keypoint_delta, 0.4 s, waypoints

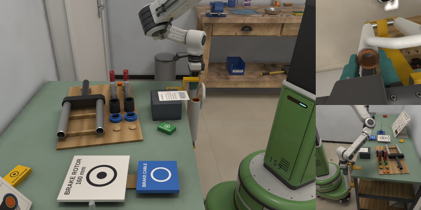R 172 560 1187, 0 100 0, 1 0 -100, 38. Base. Camera 558, 0 49 87, 100 0 0

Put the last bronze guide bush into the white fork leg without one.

R499505500501500515501500485 B500500500
